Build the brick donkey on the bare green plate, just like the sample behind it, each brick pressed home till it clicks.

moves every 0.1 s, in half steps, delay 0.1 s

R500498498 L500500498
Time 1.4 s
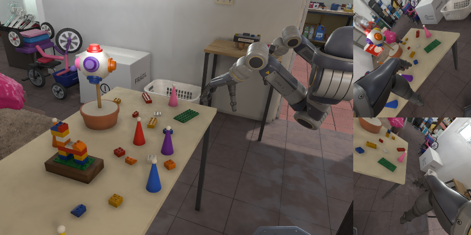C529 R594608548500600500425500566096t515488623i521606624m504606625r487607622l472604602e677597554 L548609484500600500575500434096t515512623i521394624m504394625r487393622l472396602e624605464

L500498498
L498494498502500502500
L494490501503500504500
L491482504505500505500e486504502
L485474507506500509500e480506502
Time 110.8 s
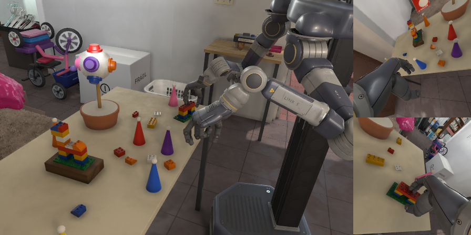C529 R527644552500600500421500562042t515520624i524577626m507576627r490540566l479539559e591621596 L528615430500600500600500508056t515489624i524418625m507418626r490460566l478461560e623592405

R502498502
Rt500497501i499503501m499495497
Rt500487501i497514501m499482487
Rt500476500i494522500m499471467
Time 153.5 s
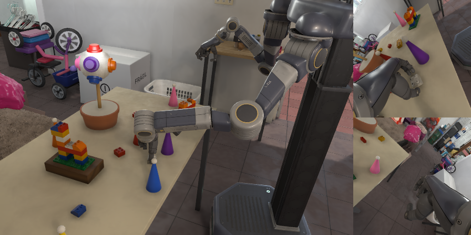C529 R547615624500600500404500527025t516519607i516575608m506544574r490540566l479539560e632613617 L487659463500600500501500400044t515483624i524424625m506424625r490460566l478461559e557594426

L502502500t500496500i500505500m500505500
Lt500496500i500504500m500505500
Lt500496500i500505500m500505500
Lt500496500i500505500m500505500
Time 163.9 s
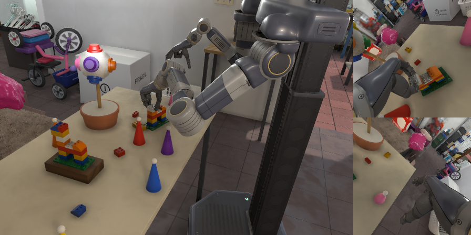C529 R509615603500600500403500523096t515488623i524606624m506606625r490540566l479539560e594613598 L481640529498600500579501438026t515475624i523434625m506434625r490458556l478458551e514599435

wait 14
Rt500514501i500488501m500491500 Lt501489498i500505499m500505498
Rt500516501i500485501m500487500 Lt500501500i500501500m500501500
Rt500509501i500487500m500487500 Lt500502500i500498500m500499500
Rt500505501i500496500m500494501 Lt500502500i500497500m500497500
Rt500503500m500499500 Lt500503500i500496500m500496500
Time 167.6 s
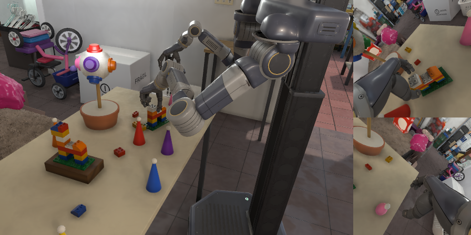C529 R491621595499600494403501523072t515503625i523590625m506590625r490540566l478539560e583613601 L481640529498600500579501438056t515489624i524418625m507418625r490460566l479461560e514599434

R414528461492500503500e439490511
R414528461491502504500e436492505
R414526461491502504500e435492501
R414526461492500503500e435488499
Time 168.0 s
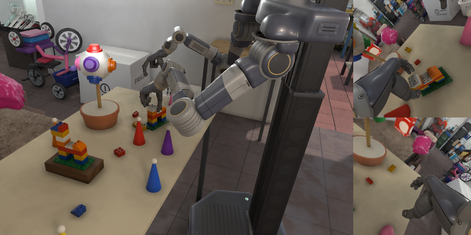C529 R471628587498599487403501523072t515503625i523590625m506590625r490540566l479539560e569610603 L481640529498600500579501438056t515489624i524418625m507418625r490460566l479461560e514599434

R414526461493500505500e434486496
R414526461493500505500
R414528461491500504500
R414528463491502504500
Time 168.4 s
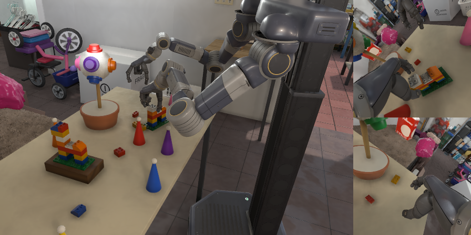C529 R454633579497598482403501523072t515503625i523590625m506590625r490540566l479539560e554607601 L481640529498600500579501438056t515489624i524418625m507418625r490460566l479461560e514599434

R414530463492502503500
R416532464493500505500
R425534467493500505500e441478474
R438536472492502503500
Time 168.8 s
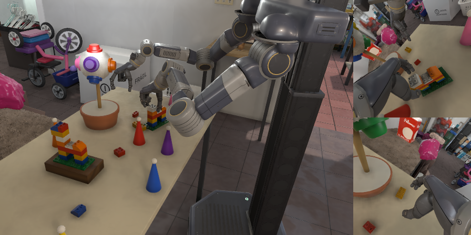C529 R435641571495597476403501523072t515503625i523590625m506590625r490540566l479539560e539603596 L481640529498600500579501438056t515489624i524418625m507418625r490460566l479461560e514599434

R454536482494502503500
R472534489
R489526494
R500520498
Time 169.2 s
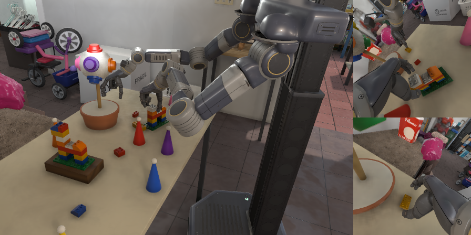C529 R428649568494596474403500524072t515503625i523590625m506590625r490540566l479539560e534601591 L481640529498600500579501438056t515489624i524418625m507418625r490460566l479461560e514599434

R502514500
R502506500
R502502500
hold
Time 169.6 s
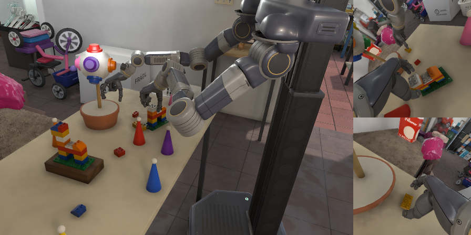C529 R427651568494596474403500524072t515503625i523590625m506590625r490540566l479539560e534602590 L481640529498600500579501438056t515489624i524418625m507418625r490460566l479461560e514599434

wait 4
R504498497
hold
R504498499
hold
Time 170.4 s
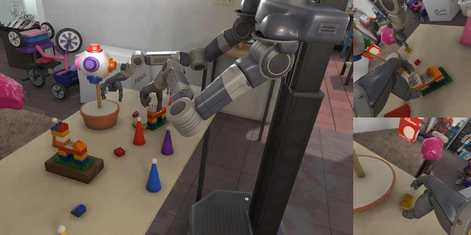C529 R428651568494596474403500524072t515503625i523590625m506590625r490540566l479539560e534602590 L481640529498600500579501438056t515489624i524418625m507418625r490460566l479461560e514599434

hold
R502518498t500503500i500496500m500496500
R502536500t500504500i500495500m500495500
R502538500t500504500i500495500m500495500
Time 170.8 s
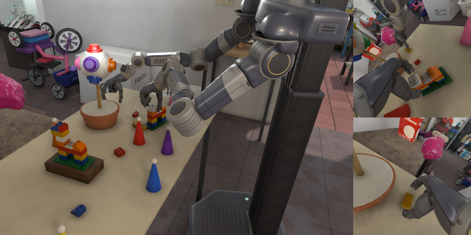C529 R428656568494596474403500524065t515506625i523587625m506586625r490540566l479539560e534603589 L481640529498600500579501438056t515489624i524418625m507418625r490460566l479461560e514599434

R502530498t500504500i500495500m500495500
R502518498t500504500i500495500m500495500
R502508500t500504500i500495500m500495500
R502502500t500504500i500495500m500495500
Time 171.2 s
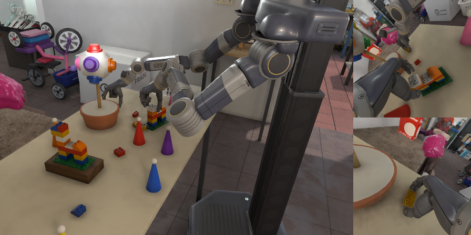C529 R428660568494596474403500524057t515510625i523581625m506581625r490540566l479539560e534604588 L481640529498600500579501438056t515489624i524418625m507418625r490460566l479461560e514599434

Rt500504500i500495500m500495500
Rt500504500i500495500m500495500
Rt500504500i500495500m500495500
Rt500504500i500495500m500495500
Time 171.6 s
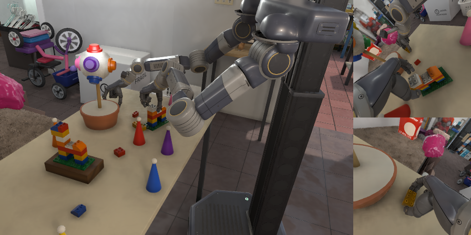C529 R428660568494596474403500524046t515514625i523575625m506575626r490540566l479539560e534604588 L481640529498600500579501438056t515489624i524418625m507418625r490460566l479461560e514599434

Rt500499500i500495500m500495500
Rt500504499i500499499m500498499
Rt501514498i500496499m500495498r500500498l500500498
Rt502523496i499493498m500493497r500500497l501500497
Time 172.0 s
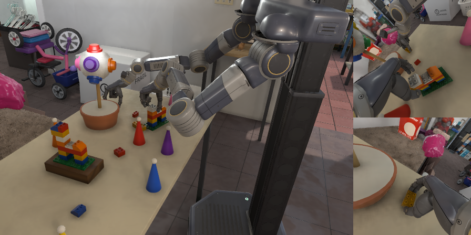C529 R428660568494596474403500524044t515514624i524574625m506573625r490540566l478539560e534604588 L481640529498600500579501438056t515489624i524418625m507418625r490460566l479461560e514599434

Rt502523496i499491499m500491497
R502496498t501523496i499489498m500489497r500500497l501501497 L502498498
R504486497t501522496i499488498r500500497 L503488491
R506470499498498500500l500500498 L505480481500496500500
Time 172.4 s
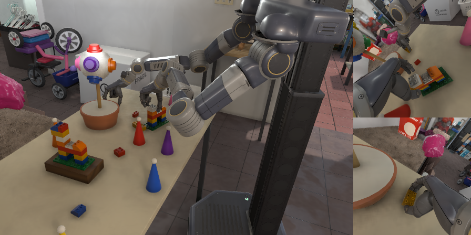C529 R428659568494596474403500524042t515516624i524574625m507574625r490540562l479540556e534604588 L481639528498600500579502438056t515489624i524418625m507418625r490460566l479461560e514599434

R522454496498492500500m499488497r500500497l500500498e514496522 L507476460500492500500
R541444491500484500500e526500530 L511474439500488500500
R566444484500474500500r500501497l500501498e542510531 L513476416500484500500
R586448479500466500500e554518531 L515478400500482500500
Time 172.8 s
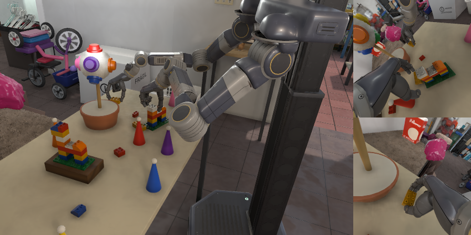C529 R439647566497596472400500509042t515516624i524573625m506573625r490540559l479541553e541605594 L483633513498600501585502447056t515489624i524418625m507418625r490460566l479461560e519600424

R595456477500462500500i499489498r500501498l500501498e559520526 L516480396500482498500
R600464478500462500500e558518520 L516480396500480498500e554504429
R602468478500462498500r499501498l500501498 L516482396500480498500e559500431
R602468478500462498500 L516482396498480500500e565498433
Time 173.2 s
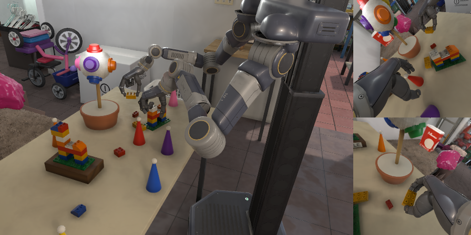C529 R458640562504596473401499485042t515516624i524573625m506573625r490541557l478541552e555610599 L486629493499600501591502459056t515489624i524418625m507418625r490460566l479461560e531601408

R602468478500462498500 L516482394498482500500e570496439
R601470476500460498500r500502499 L514482396500482498500e573494442
R601470476500460498500 L514482396500480498500e576490448
R602470478500462498500 L514480396500480498500e579486453
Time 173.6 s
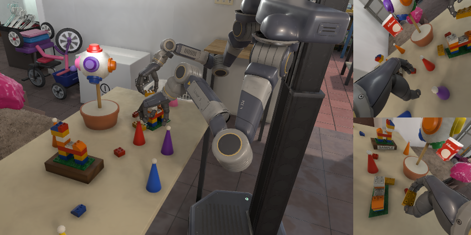C529 R480633557511596476410499457042t515516624i524573625m506573625r490543556l478542551e567613600 L489625469499600501596502473056t515489624i524418625m507418625r490460566l479461560e548600395

R602470478500462498500 L516482396498482498500e582484459
R602472478500462498500 L516482396498482498500e583482467
R598478478498464498500 L514482398500480500500e585482475
R590484480498466498500 L514482398500480500500
